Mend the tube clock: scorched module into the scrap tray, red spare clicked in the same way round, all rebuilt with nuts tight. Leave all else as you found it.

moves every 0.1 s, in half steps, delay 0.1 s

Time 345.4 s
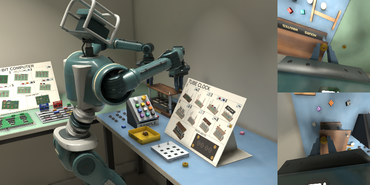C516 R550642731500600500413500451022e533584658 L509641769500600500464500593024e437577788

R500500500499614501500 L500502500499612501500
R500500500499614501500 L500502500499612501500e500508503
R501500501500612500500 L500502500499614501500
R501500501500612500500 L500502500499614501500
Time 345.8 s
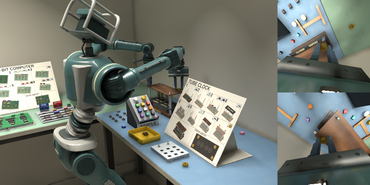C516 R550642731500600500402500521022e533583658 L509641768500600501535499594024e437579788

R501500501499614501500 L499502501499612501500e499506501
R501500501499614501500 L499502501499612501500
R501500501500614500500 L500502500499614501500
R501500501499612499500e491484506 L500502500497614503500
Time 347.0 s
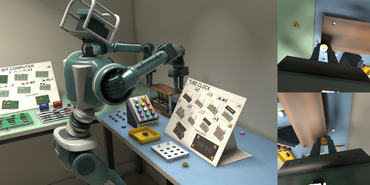C516 R550642731500600501590500544022e530576660 L509641769500600501530501405024e437584790

R500500500499568501500 L503502500499568501500
L503502500500526500500
R500500500500504500500
L503502500499500499500
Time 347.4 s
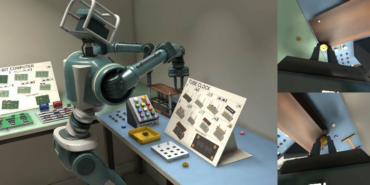C516 R550642731500600500600500504022e529575660 L509641769500600501489501401024e438585790

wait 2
R500500500500454500510 L503502500500452500510
R500500500500408500500 L503502500501406499508e501494499
R500500500500388500500 L500500500501388499500
R500500500500388500500 L499498499500388497500e494492500
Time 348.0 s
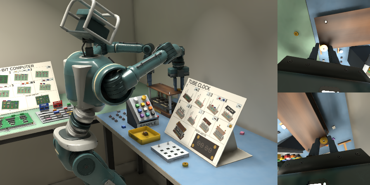C516 R550642731500600500593500536032e529576660 L509641769499600501522501402032e438585790

R500500500500386500500 L500500500501386499500
R501500499500386500500 L500500500500386500500e503490497
R501500499501388499500 L500500500500386500500
R500500500501388499500 L500498500501386499500
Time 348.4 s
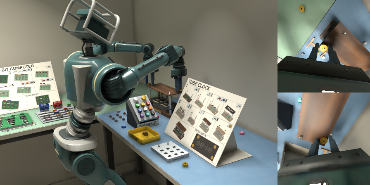C516 R550642731500600500536500593032e531578659 L509641769500600500587500450032e437583789

R499502501500386500500 L500500500503388500500e500490497
R501500501500386500500 L500500500501388499500
R500500500500386500500e501504499 L500500500500386500500
R500500500500386500500 L500500500500386500500
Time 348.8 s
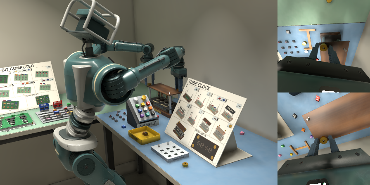C516 R550642731500600500456500590032e532581659 L509641769500600501595499530032e437581789

R500500500500388500500 L500500500500386500500e500488497
R500500500501388501500 L500500500501386499500
R500500500501386501500 L500500500503388500500
R500500500500386500500 L500500500500388500500e501488496
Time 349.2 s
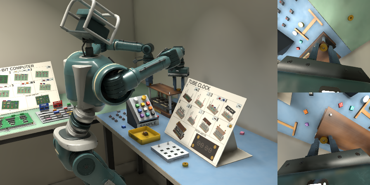C516 R550642731500600500404500528032e533582659 L509641769500600500542500591032e437580789

R500500500501388499500 L501500501500386500500
R500500500500388500500 L500498500501386499500
R500500500500386500500 L500500500501388499500e500488497
R500500500500386500500 L500500500500388500500
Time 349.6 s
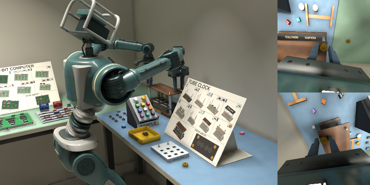C516 R550642731500600500414500448032e533584658 L509641769500600500461500592032e438578788

R500500500501386501500 L500500500500386500500
R500502500501388501500 L500500500501386499500e501488496
R500500500500388500500 L500500500501388499500
R500500500501386499500 L500500500500388500500e501484493
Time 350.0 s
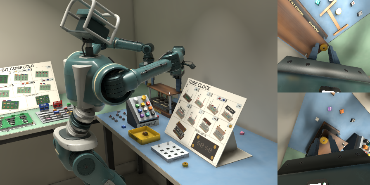C516 R550642731500600500491500400032e534586658 L509641769500600501403500524032e438574787

R499500501501386499500 L500500500500386500500
R500500500500386500500 L500500500501386499500
R500500500500386500500 L500500500501386499500e500484494
R500502500500394500500 L500500500500394500500
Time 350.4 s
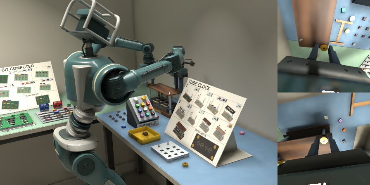C516 R550642731500600500560500420032e534588658 L509641769500600500412500453032e438573786

R500500500500434500500 L500498500500434500500
R500500500500476500500 L499500501500476500500
R500500500500496500500 L500500500500496500500
hold
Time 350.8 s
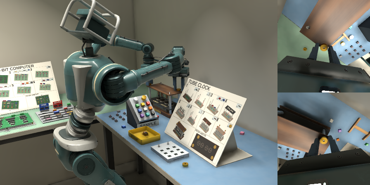C516 R550642731500600500591500458032e534588658 L509641769500600500445500416032e438571785

hold
R500500500500546500482 L500500500500546500482
R500500500500592500500e497488500 L500500500500592500500e497510506
R500500500500612500500 L499502501500612500500
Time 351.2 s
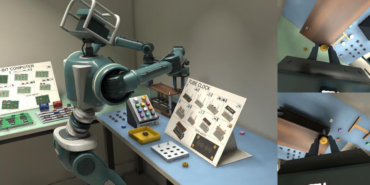C516 R550642731500600500585500448031e534588658 L509641768500600500436500423030e438571786

R500498500500614500500 L501502501500614500500e497512506
R500498500499614501500 L501502501499614501500
R500498500499614501500 L501502501499612501500
R500498500500612500500 L501502501499612501500e499510504
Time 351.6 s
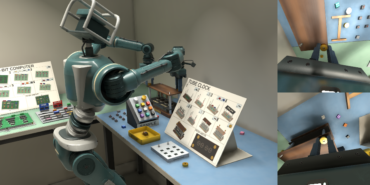C516 R550642731500600500519500402022e534586658 L509641768500600500400500496024e438574787

R500498500499612499500 L501502501500614500500
R500498500499614501500 L501502501500614500500
R500498500499614501500 L501502501499612501500e500510503
R500498500499614501500 L501502501499612501500
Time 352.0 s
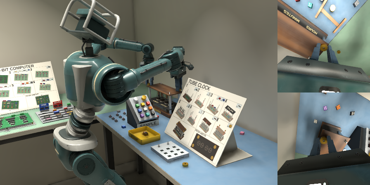C516 R550642731500600500441500419022e534585658 L509641768500600500429500571024e437577788

R500498500500612500500 L501502501499614501500
R500498500500614500500 L501502501500614500500e500510503
R500498500499614501500 L501502501499612499500
R500498500499614501500 L501502501497614500500e499504501
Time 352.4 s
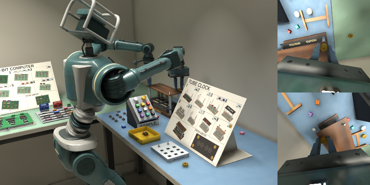C516 R550642731500600501401500489022e533583658 L509641769500600501504499600024e438579788

R501498501499612501500 L500502500499614501500
R501498501500612500500 L500502500499614501500
R501498501500614500500e493482504 L500502500499614501500
R501498501500614500500 L500502500499612501500
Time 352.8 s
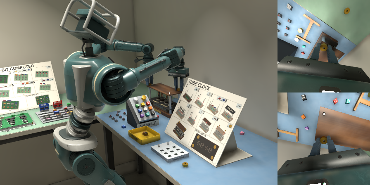C516 R550642731500600500432500573022e532581659 L509641769500600501583499556024e437581789

R500498500500614500500 L500502500499612501500e501506501
R501498501499614499500 L500502500497614503500
R501498501499614501500 L500502500497614503500
R501498501499612501500 L500502500499612501500e503504500
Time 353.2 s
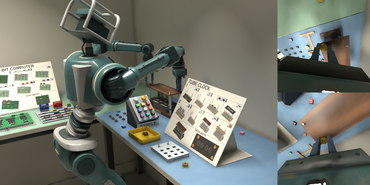C516 R550642731500600500509500600022e531578659 L509641769500600500597500477024e437584790

R500498500500612500500 L500502500499614501500
R500498500499614499500 L500502500499614501500
R500498500497614500500 L500502500499614501500e503506500
R500498500500614500500 L500502500500612500500
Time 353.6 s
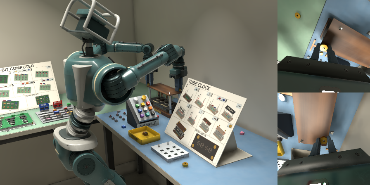C516 R550642731500600500572500569022e530577660 L509641769500600500557500418024e437584790

R500498500500606500500 L500502500500606500500
R500498500500568500500 L500502500500568500500
L500502500500526500500
hold
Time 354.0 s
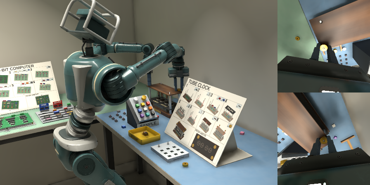C516 R550642731500600500600500505022e529575660 L509641769500600501490501401024e437586790

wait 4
R500496500
hold
hold
R500496500500454500510 L500502500500452500510e501494499
R500496500500408500500 L500502500500406500508
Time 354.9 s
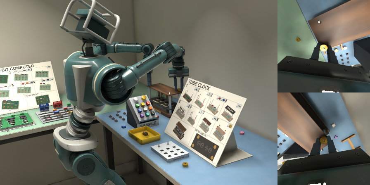C516 R550642731500600500600500505022e529575660 L509641769500600501489501401024e437586790

R500500500500388500500 L500502500500386500500e499490499
R500502500500388500500 L500500500501386499500
R500502500500386500500 L500498500501388499500
R500502500500386500500 L500500500500388500500e499492499
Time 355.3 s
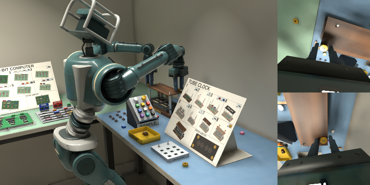C516 R550641731500600500571500571032e530577660 L509641769500600500560500420034e437584790

R500502500500388500500 L501500501500386500500
R500500500500388500500 L500498500503386500500
R500500500500386500500 L500500500503388500500e503490497
R500500500501386499500 L500500500500388500500
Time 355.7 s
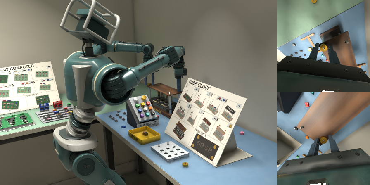C516 R550642731500600500496500600032e531580659 L509641769500600500599500489032e437583789

R500500500501386499500 L500500500500386500500e500488497
R500500500500386500500 L500500500500386500500
R500500500500388500500 L500498500501386499500
R500500500500388500500 L500500500501386499500e500490497
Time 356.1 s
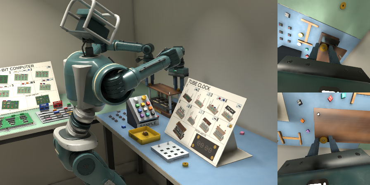C516 R550642731500600500423500564032e532582659 L509641769500600500575500566032e437581789

R500500500500386500500 L500500500500386500500
R500500500501386501500 L500500500500388500500
R500500500501388501500 L500500500501388501500e501488496
R500500500500388500500e500502500 L500500500503386500500
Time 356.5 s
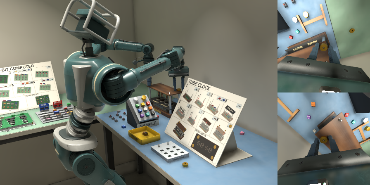C516 R550642731500600500401500487032e533584658 L509641769500600500502500600032e437579789

R500500500500386500500 L500498500501386499500
R500500500500386500500 L500500500501388499500
R500502500500386500500 L500500500500388500500e501488496
R500500500501386501500 L500500500500386500500
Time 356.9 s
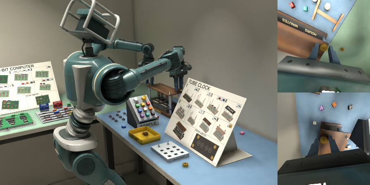C516 R550642731500600500443500418032e533585658 L509641769500600501427500569032e438577788

R500500500501388501500 L500500500501386499500
R500500500501388499500 L500500500501386499500e500486494
R500500500501386499500 L500500500501388499500
R500500500500386500500 L500500500501388499500
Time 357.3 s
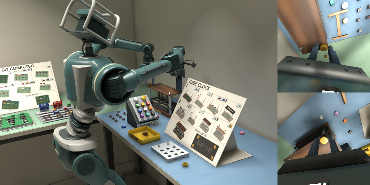C516 R550642731500600500532500405032e534587658 L509641769500600500402500482032e438573786

R500500500500388500500 L500500500500388500500e503484494
R497500500500394500500 L500500500500394500500
R500500500500432500500 L500498500501432499500
R500500500 L500500500500474500500
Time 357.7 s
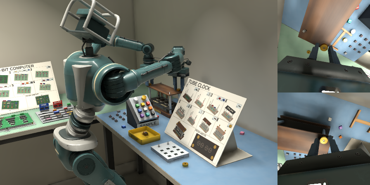C516 R550642731500600500589500455032e534588658 L509641769500600500442500419032e438571786

R500500500500496500500
hold
hold
hold
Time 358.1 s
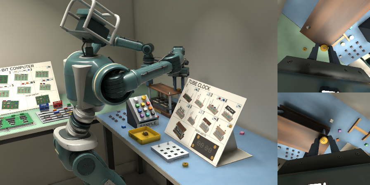C516 R550642731500600500591500459032e534588658 L509641769500600500446500416032e438571786

hold
hold
R500502500
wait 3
R500500500500546500482 L500500500500546500482
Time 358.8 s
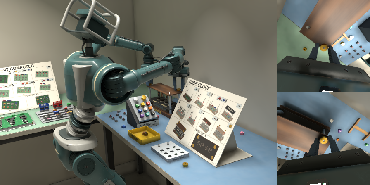C516 R550642731500600500591500459032e534588658 L509641769500600500446500416032e438571786

R500500500500592500500 L500500500500592500500e500508503
R500500500500612500500 L500500500500612500500
R500500500500614500500 L501500501500612500500
R500500500500614500500e496488501 L501500501499612501500e500512506
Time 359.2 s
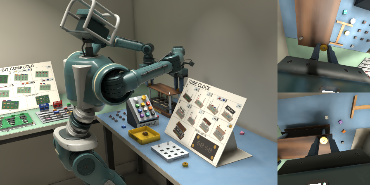C516 R550642731500600500539500408025e534588658 L509641768500600501403500474024e438574787

R500500500499612501500 L501500501499614501500
R500500500499612501500 L501500501499614501500
R500500500500614500500 L501500501499614501500e499510504
R500500500499614499500 L501500501499612501500
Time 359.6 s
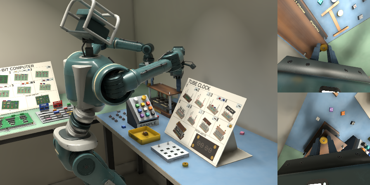C516 R550642731500600500469500405024e534586658 L509641768500600500411500545024e438576787

R500500500499614501500 L501500501499612501500
R500500500499614501500 L501500501500614500500e500510503
R500500500499614501500 L501500501500614500500
R500500500499612501500 L501500501497612500500e499506501
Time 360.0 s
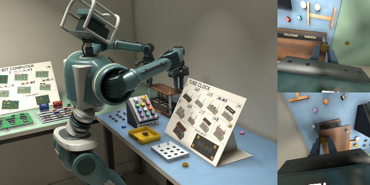C516 R550642731500600501409500459024e534584658 L509641768500600501473499596024e438578788

R500500500499612501500 L501500501497612500500
R500500500499614501500 L500500500499614501500
R500500500499614501500 L500500500499614501500e500508503
R500500500499614501500 L500500500499614501500
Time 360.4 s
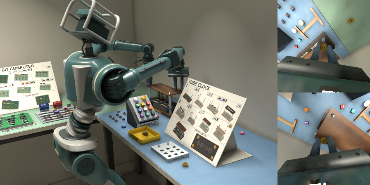C516 R550642731500600500408500540024e533583658 L509641769500600501553499585024e437580789

R500500500500614500500 L500500500499614501500
R500500500500614500500e493484504 L500500500499614501500e501506501
R500500500500612500500 L500500500499612501500
R500500500499612501500 L500500500497612503500
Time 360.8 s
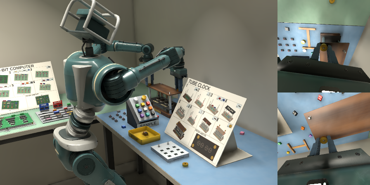C516 R550642731500600500468500595024e532581659 L509641769501600501598499518024e437582789

R500500500499614501500 L500500500497614503500e506506500
R500500500500614500500 L500500500499614501500
R500500500499614499500 L500500500500614500500
R500500500499614499500 L500500500500614500500e503504500
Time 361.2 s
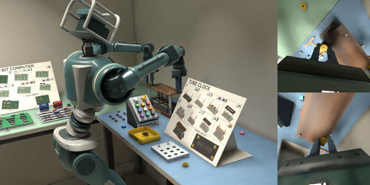C516 R550642731500600500557500582024e531578659 L509641769500600500573500432024e437584790

R500500500499612501500 L500500500499614501500
R500500500499612501500 L500500500499614501500
R500500500500606500500 L500500500499606501500e503504500
R500500500500568500500 L500500500500566500500
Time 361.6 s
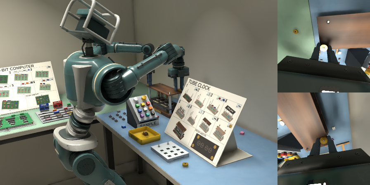C516 R550642731500600500597500525024e530576660 L509641769500600501510501400024e438585790

R500500500500526500500 L500500500500524500500
hold
hold
R501500501500454500510 L500500500500454500510
